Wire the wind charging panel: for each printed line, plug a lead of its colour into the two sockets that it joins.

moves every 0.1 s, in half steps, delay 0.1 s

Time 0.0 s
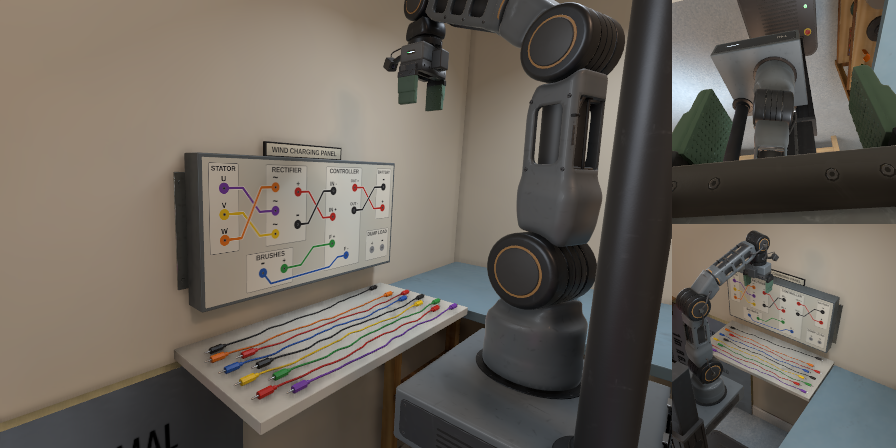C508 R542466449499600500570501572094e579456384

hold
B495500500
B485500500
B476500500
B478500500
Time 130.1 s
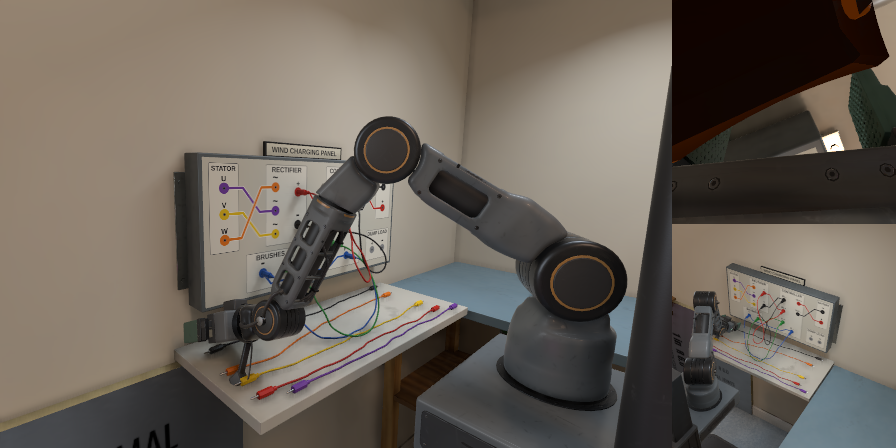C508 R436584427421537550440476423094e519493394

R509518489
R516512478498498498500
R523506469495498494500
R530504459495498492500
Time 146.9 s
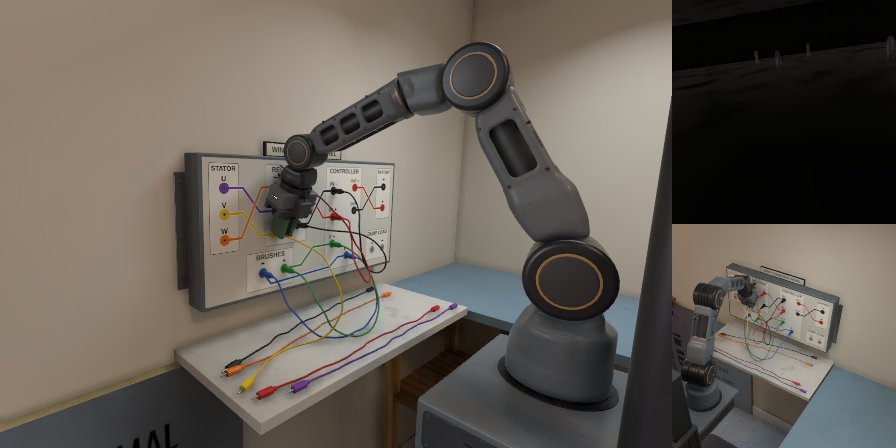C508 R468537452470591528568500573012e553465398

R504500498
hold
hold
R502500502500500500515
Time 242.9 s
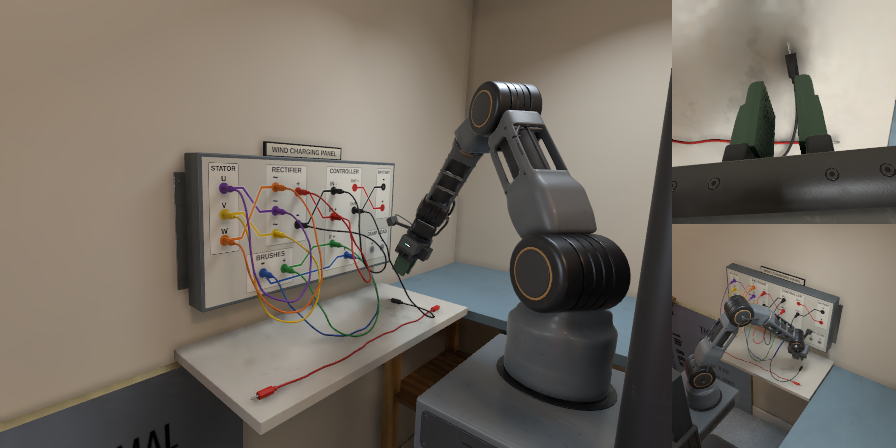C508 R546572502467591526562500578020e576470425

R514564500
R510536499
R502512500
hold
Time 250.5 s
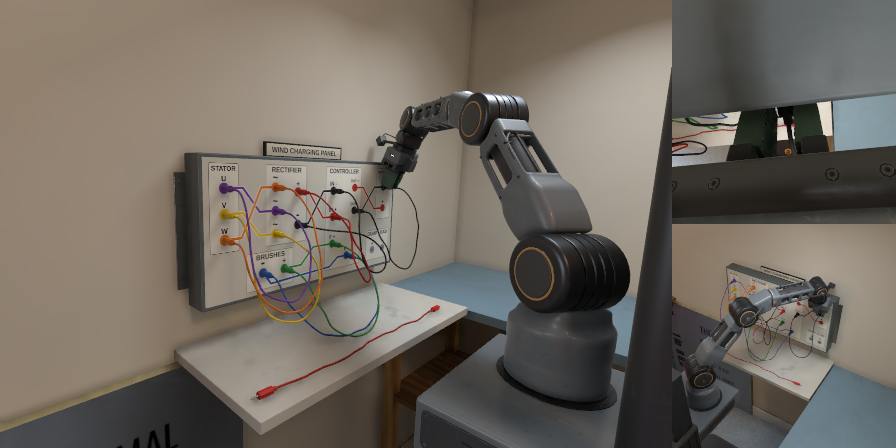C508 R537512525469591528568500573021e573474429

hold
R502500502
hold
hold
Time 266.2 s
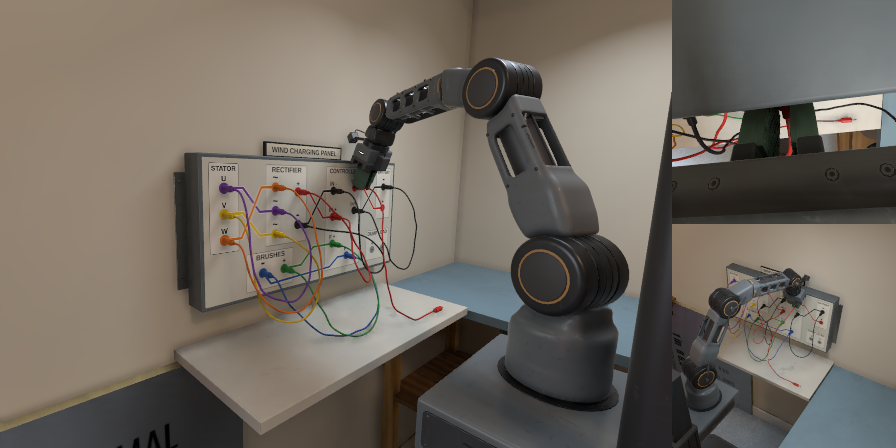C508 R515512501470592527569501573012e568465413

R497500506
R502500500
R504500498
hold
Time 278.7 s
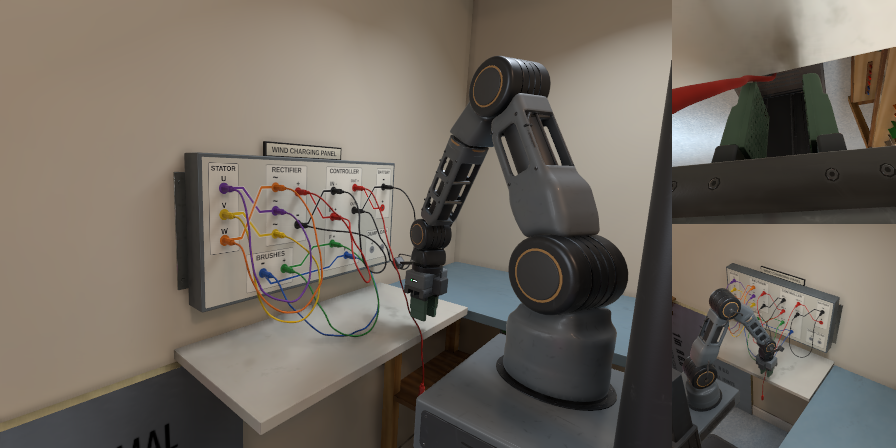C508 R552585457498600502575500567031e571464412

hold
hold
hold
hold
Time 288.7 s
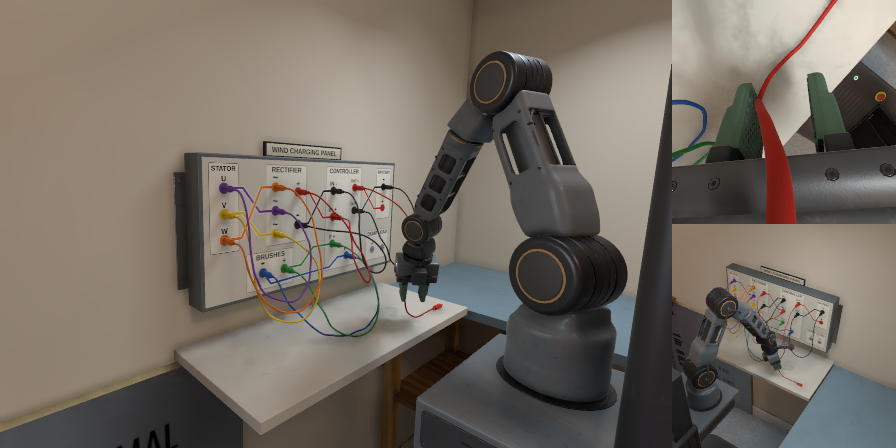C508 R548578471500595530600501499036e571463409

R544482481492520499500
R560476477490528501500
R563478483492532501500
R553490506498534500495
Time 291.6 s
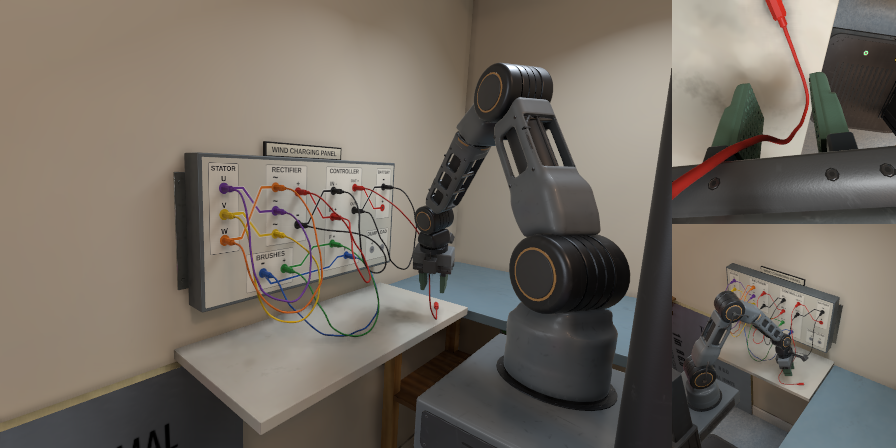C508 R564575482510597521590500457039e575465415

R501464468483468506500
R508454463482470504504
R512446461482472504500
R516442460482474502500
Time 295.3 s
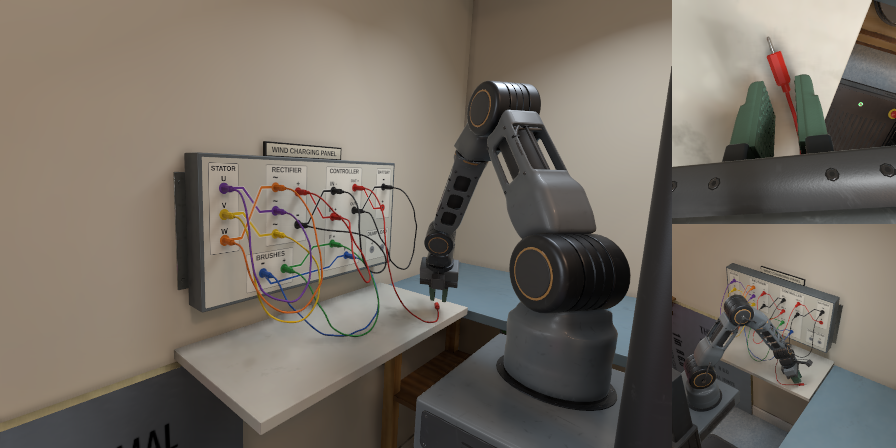C508 R571585492514591540594500466020e575470424

R498508504500480500500
R499520510500478500500
R501532514500480500500
R503536512
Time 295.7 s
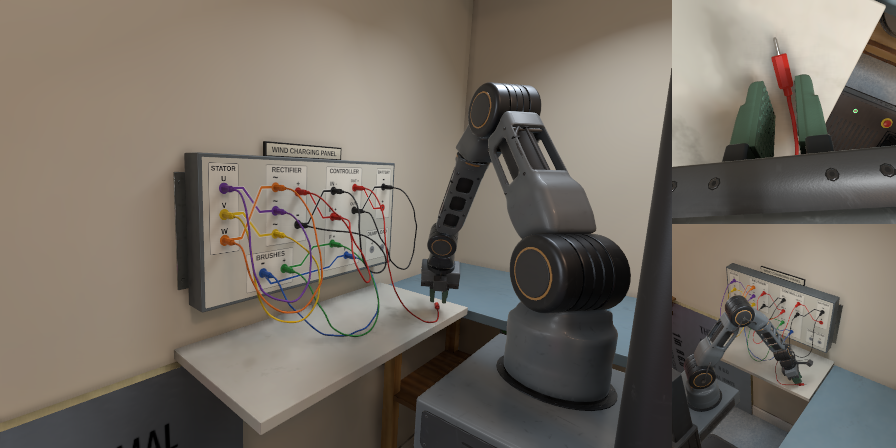C508 R571587493510591541597500477020e576471426

R501532506
R498518504
R500508502
R500506502
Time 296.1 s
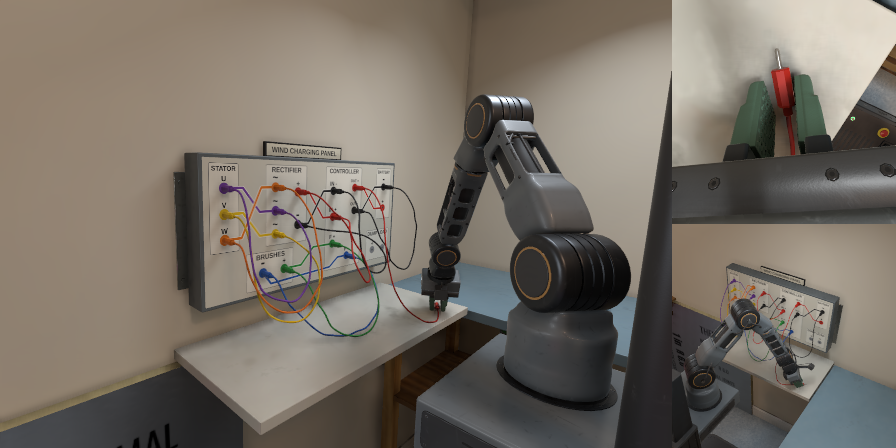C508 R571593495508591542598500482020e576475431

R500506502500500500480
hold
hold
hold
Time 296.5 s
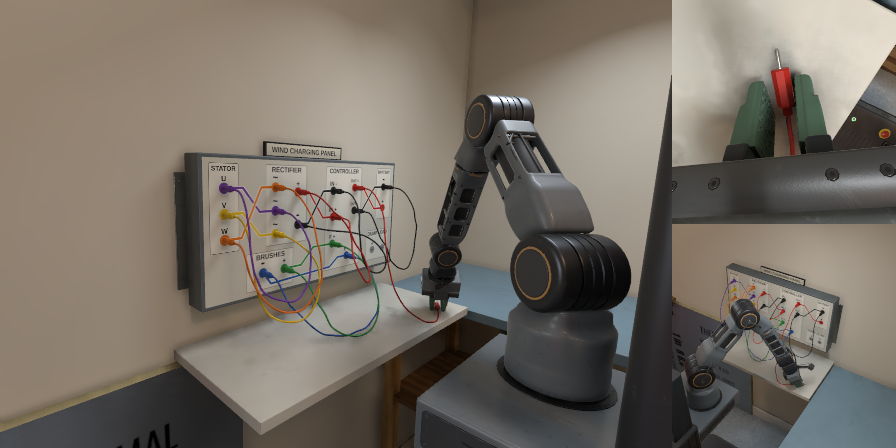C508 R571593495507591542598501482020e576475431

hold
hold
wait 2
R505476493498498496500
R508446481497494494500
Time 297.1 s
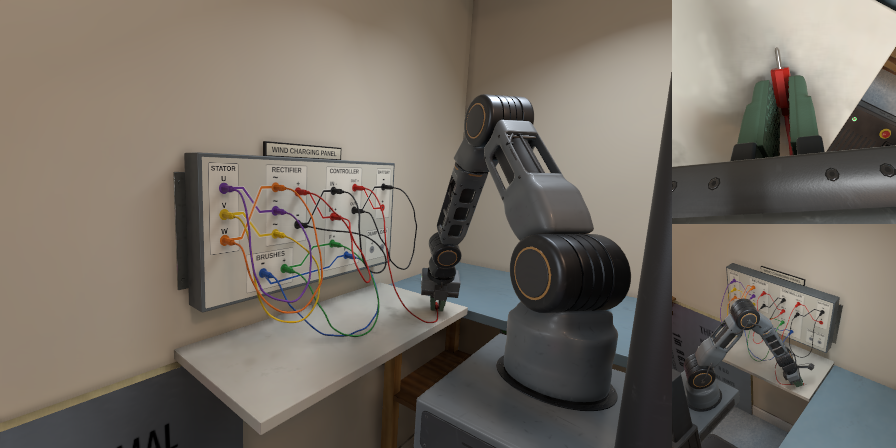C508 R571593495507591542598501482012e576475431

R516436466495484488500
R526446457492474481500
R524448461493470477500
R516440466495470476500
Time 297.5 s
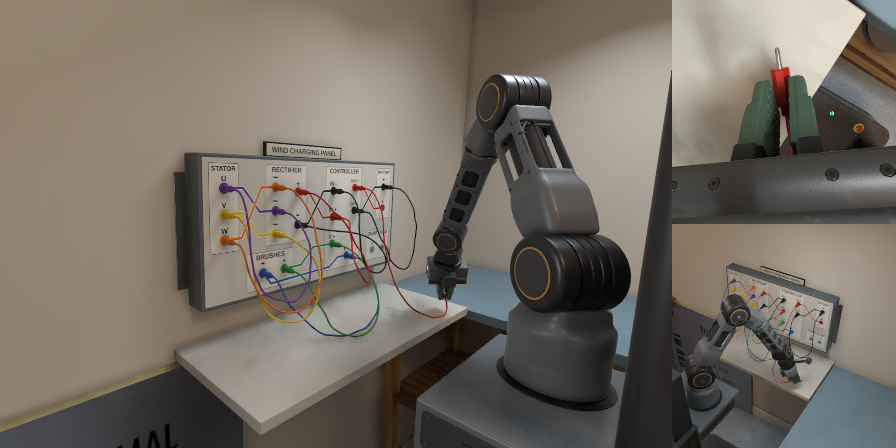C508 R574581489510591540599492493012e578467420

R505432473499470476500
R498428480501468476500
R491426487506468477500
R487424491508468479500
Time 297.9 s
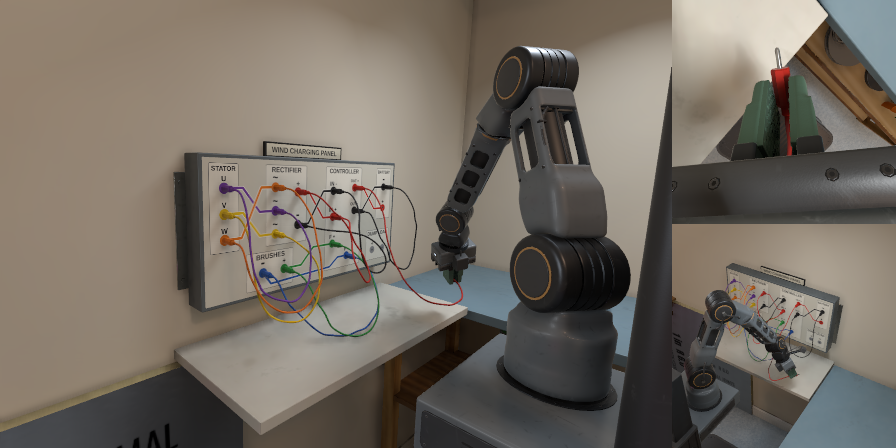C508 R576567483516589543595475516012e579460405

R483422494508468479500
R481424496510470479500
R480426498512470479500
R478430502512468481500
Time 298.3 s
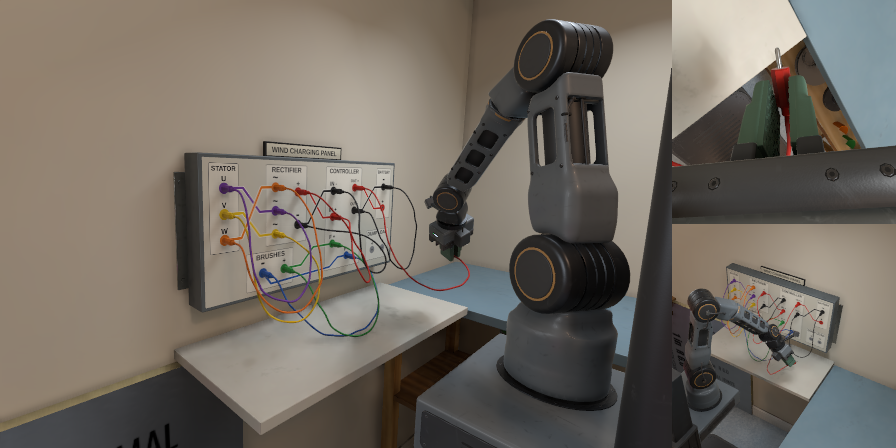C508 R573551481519583552584459535012e581457391

R475432507512468481500
R471436511512470481500
R462440522514470482500
R449446536514470484500
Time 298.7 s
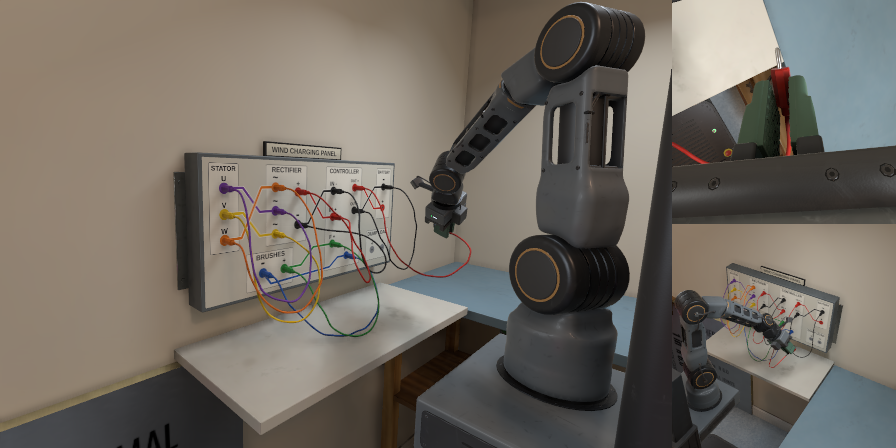C508 R567536482517575564567444549012e584456381

R433458553511476489500
R421474569507484491500
R416488577
R420496581502498500500
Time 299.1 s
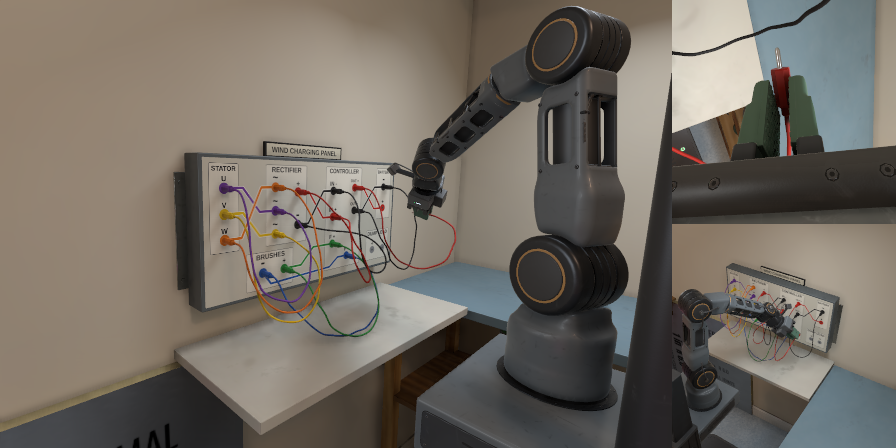C508 R554527493512568572552434554012e581456387

R438506583
R463514584
R498520577
R526522560
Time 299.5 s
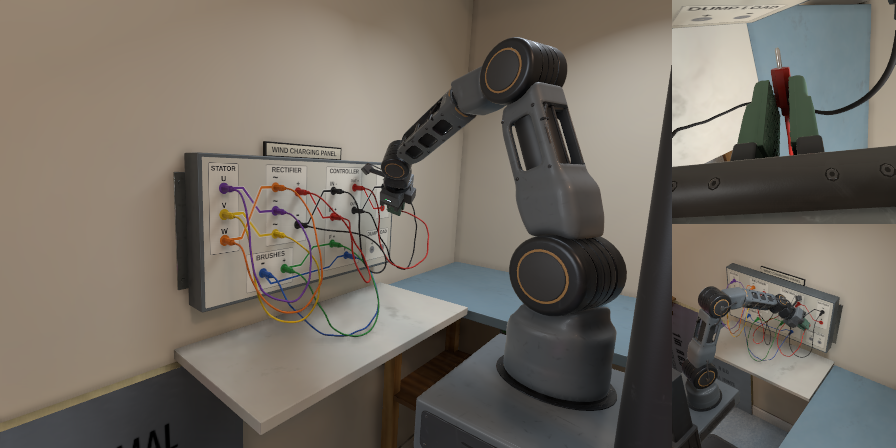C508 R540528510511568573551433554012e571461405

R528516533
R513506513
hold
R502500500
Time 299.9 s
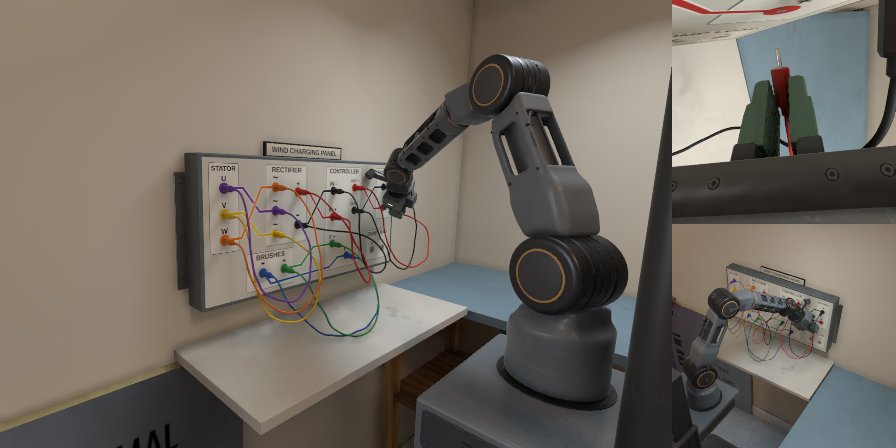C508 R544531519511568573551433554012e571464411

hold
hold
hold
hold
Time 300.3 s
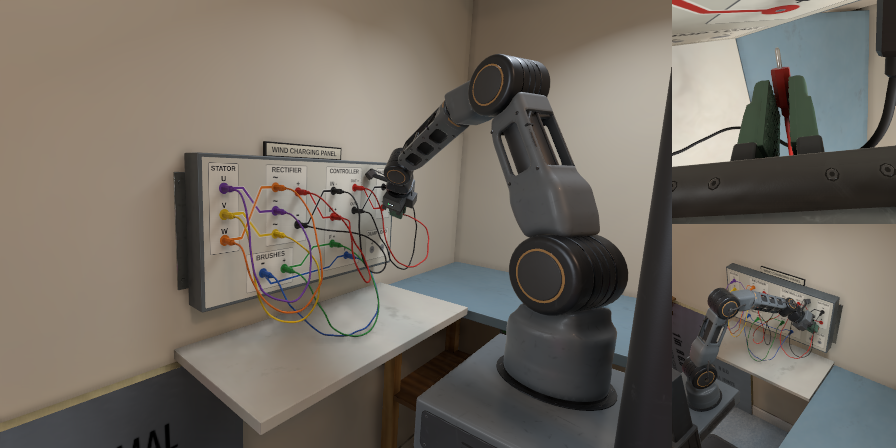C508 R544531519511568573551433554012e571464411

R492492503500498500500
R487484507500496498500
R485484512
R489488513
R491494511
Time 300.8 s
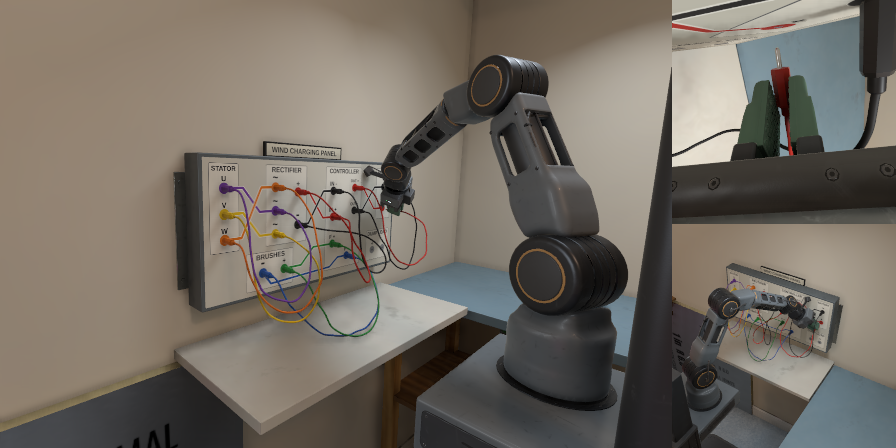C508 R542528520510568573550433555012e570464412

R489498511
R487500511
R487500513
R485498514
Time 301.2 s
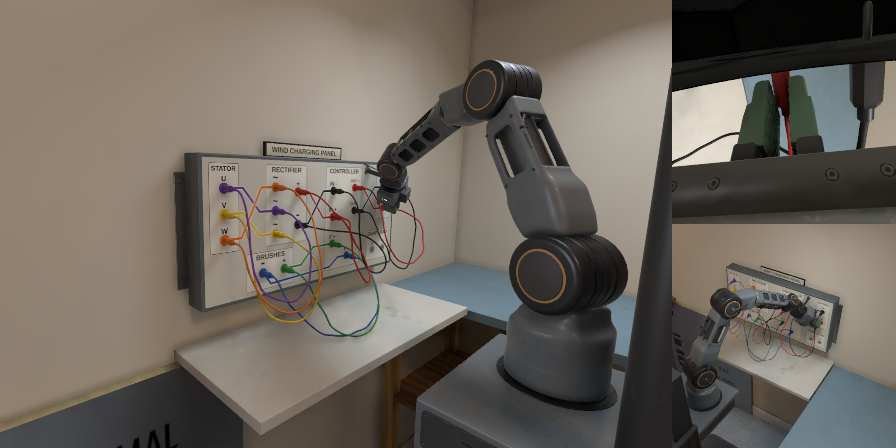C508 R540528522510568573550433555012e569465414

R482500518
R480500520
R478500522
R480500520
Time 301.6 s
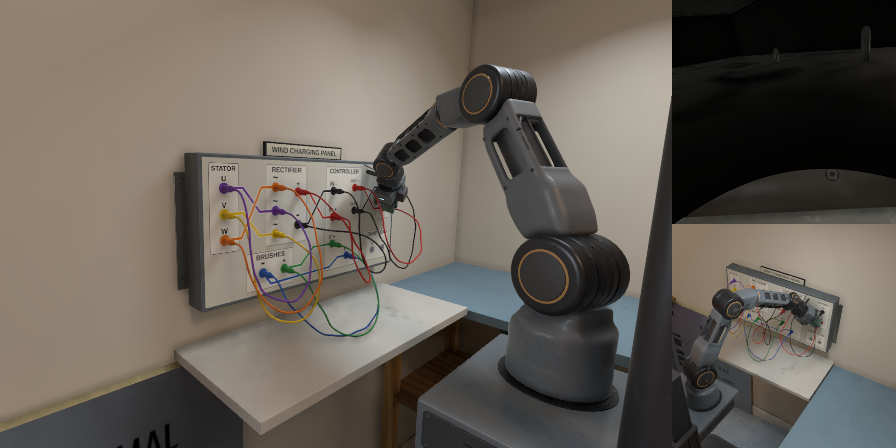C508 R538528524512568572550433555012e567467416

R483500514
hold
hold
R491500507502496504515
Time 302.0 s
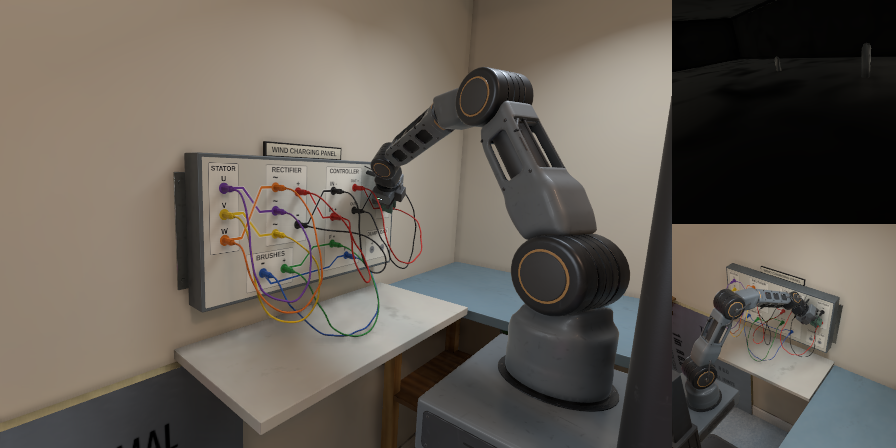C508 R538528525513569572550433555012e567468417

R496500502
R498500500
R498500500
hold
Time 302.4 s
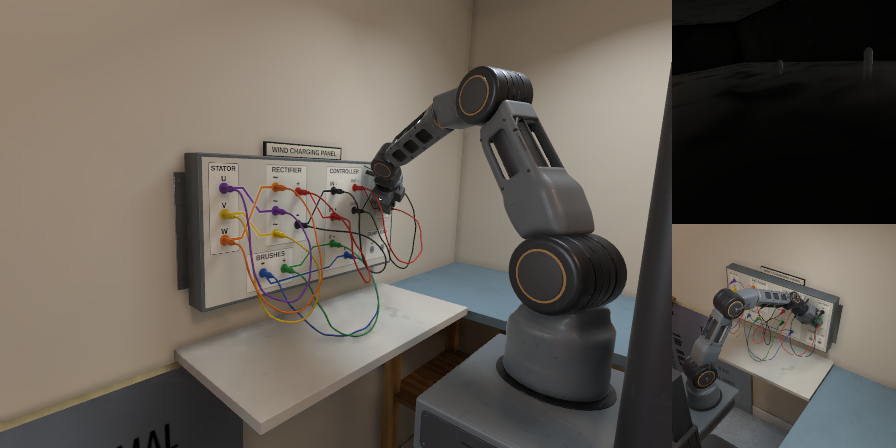C508 R537528525510568572550433555026e567467416

hold
R504500500
hold
hold
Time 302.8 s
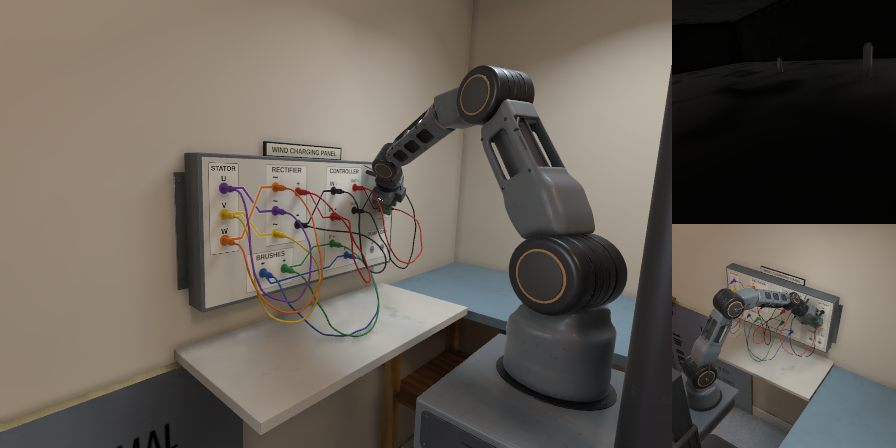C508 R537528525510568573550433555027e567467416

hold
R498498500
R498500500502500500493
R504502500502502500500
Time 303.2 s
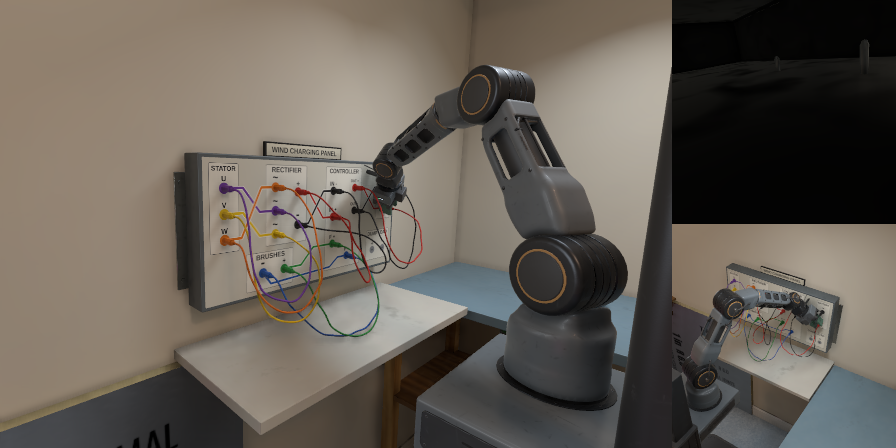C508 R538528525510568573550433555027e567467416

R510506497
R510504497500502502500
hold
hold
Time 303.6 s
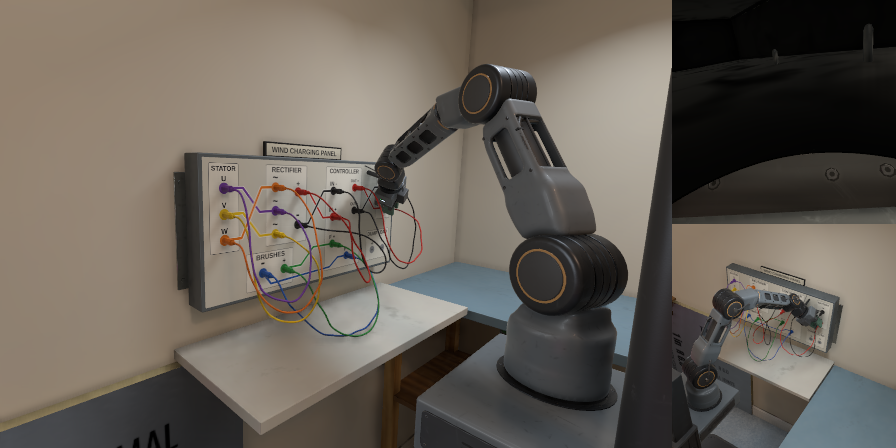C508 R539529524511567573551433554020e568466415

R500500500500500498480
hold
R500498500500500500500
hold
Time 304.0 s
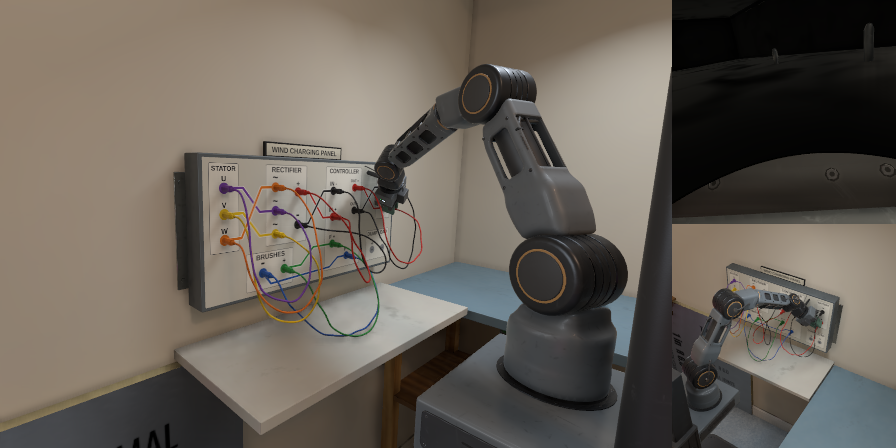C508 R539529524511567573551433554012e568466416

R498500502
R491500509
R484500516
R480500520
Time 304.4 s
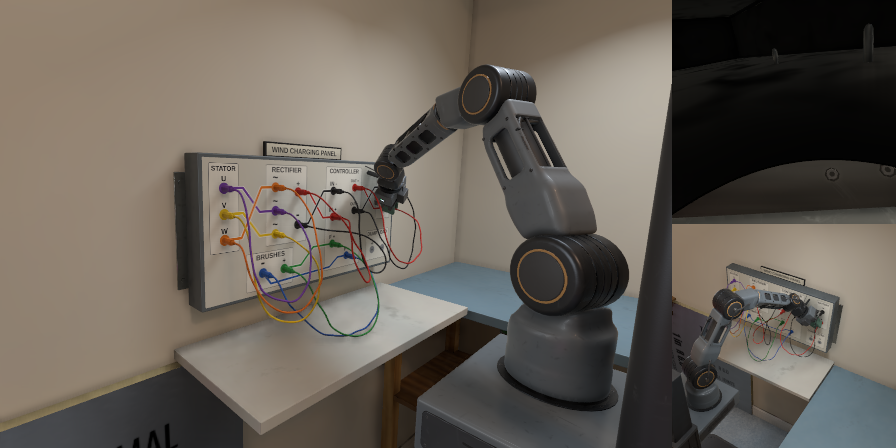C508 R539529524512568572551433554012e568467416

R478500524
R482500520
hold
hold
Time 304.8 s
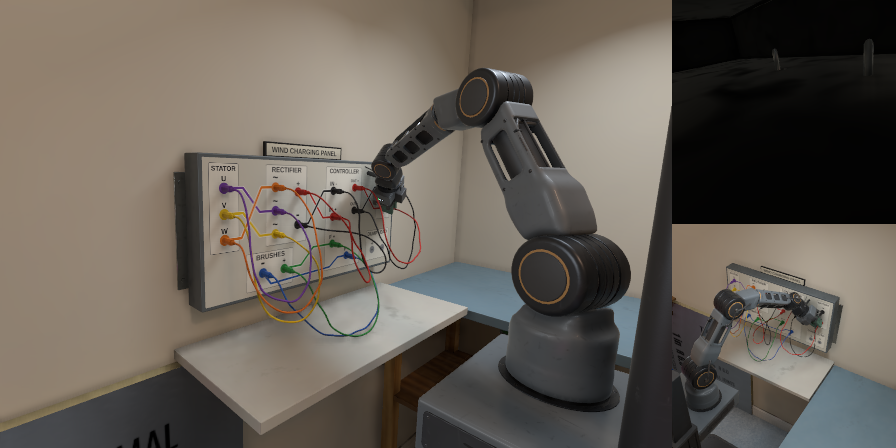C508 R538529525513569572551434554012e567468417

R493500509
R502500500
R502500498
R502498498
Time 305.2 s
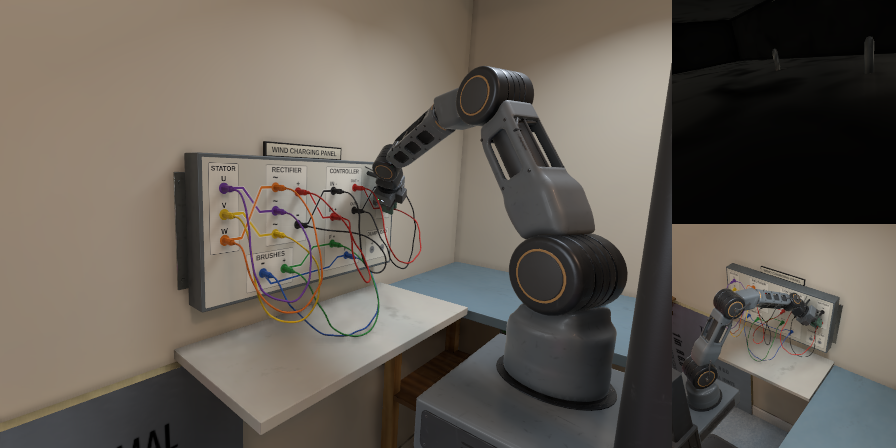C508 R538529525512568573551433554012e567467416

hold
hold
R500498500500500500515
R500498502
hold
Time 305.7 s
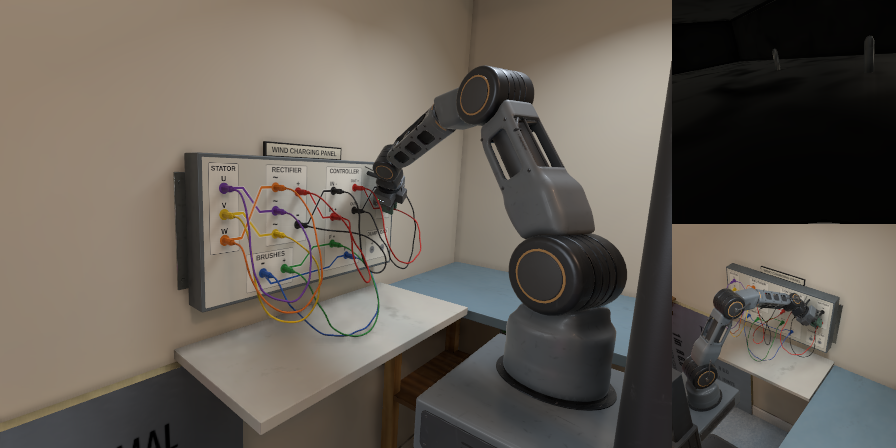C508 R538529525511568573551433554012e567467416

hold
hold
R498502498
hold
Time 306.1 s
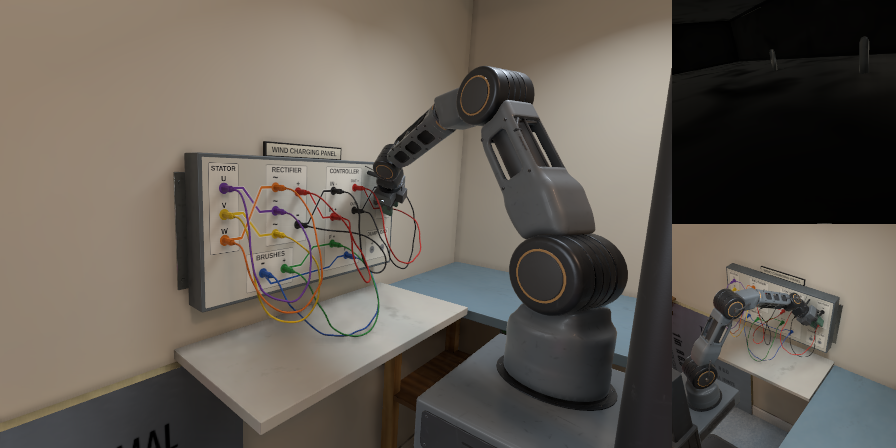C508 R539528525511568573551433554027e567467416

R498500500
hold
hold
hold
R500484480
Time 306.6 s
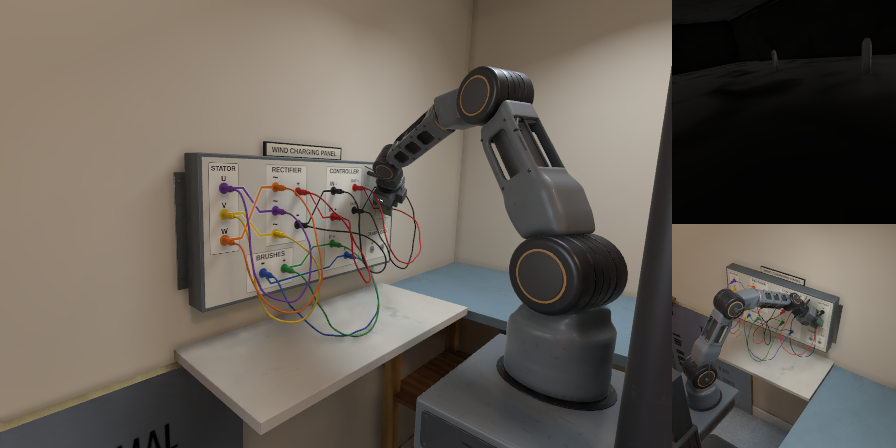C508 R538528525511568573551433554027e567467416

R504470459
R526470441
R551486432
R569496428
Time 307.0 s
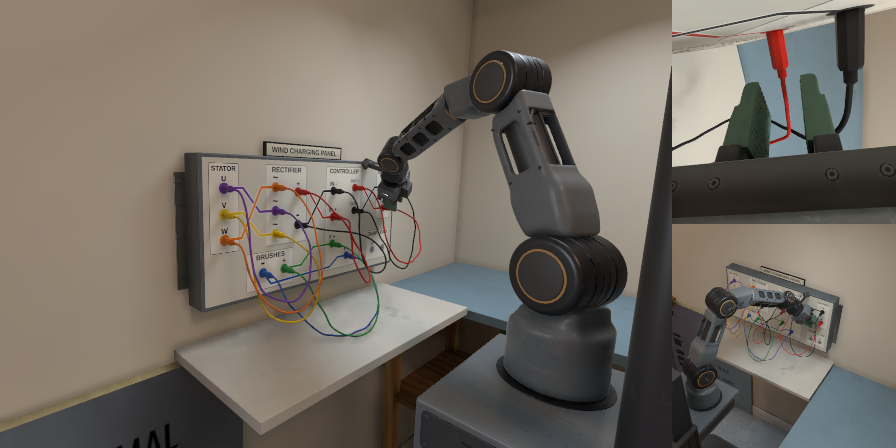C508 R542524516511567573551433554027e570463409

R575498426
R575498426498500502500
R575496428494500505507
R571488430487502507500
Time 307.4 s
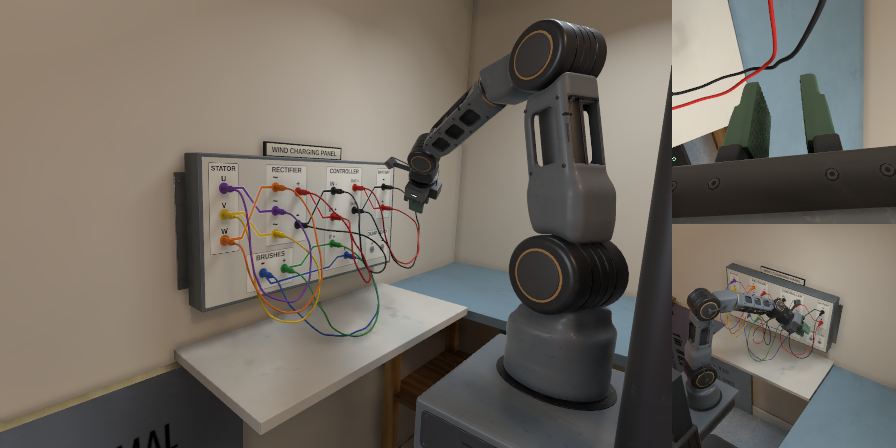C508 R558523500510568573552434554027e579457393

R565480435477504512514
R551474446472504517500
R534474458470504519512
R519476470470504519500
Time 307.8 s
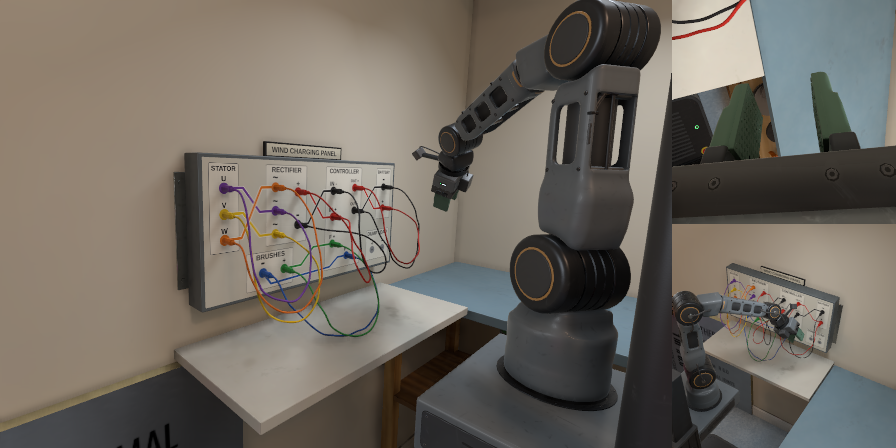C508 R571518487503581559560452563045e585456377

R514482476468504520500
R510490481468502520500
R510500483468502520500
R521508474468502518500
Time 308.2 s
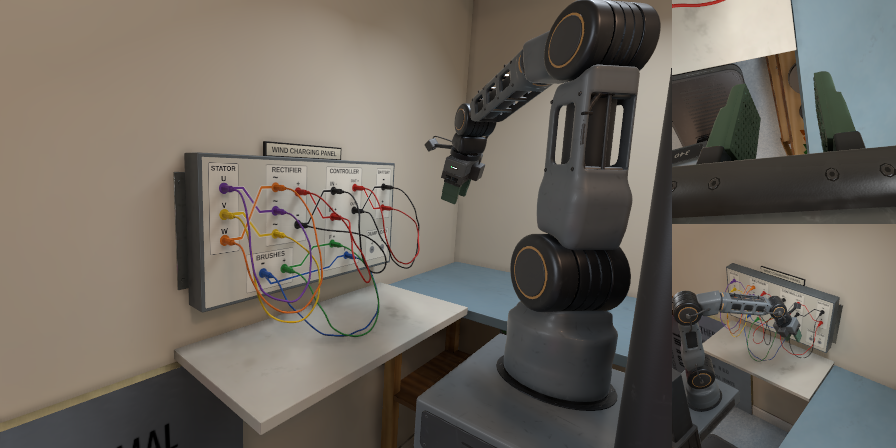C508 R573515482493591541566473570045e584456378

R530510465469502515500
R532508462471502513500
R529506467477500511500
R518504482487500505500
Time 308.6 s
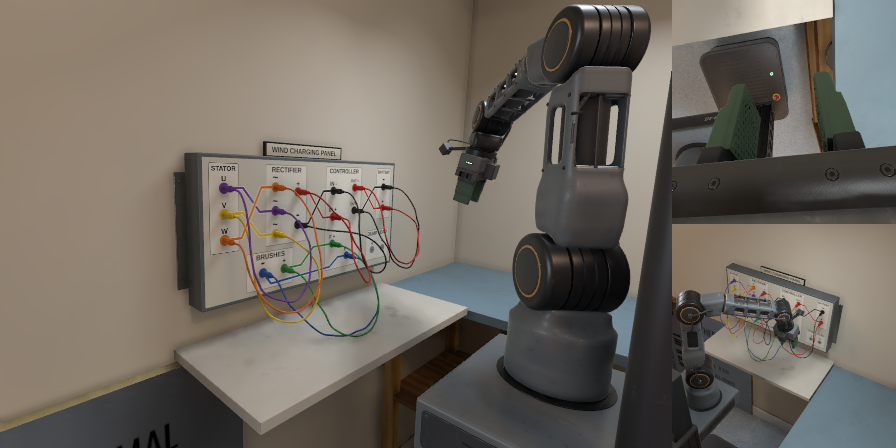C508 R579517475484596521569496573045e584456381

hold
hold
R500502500500500500500
hold
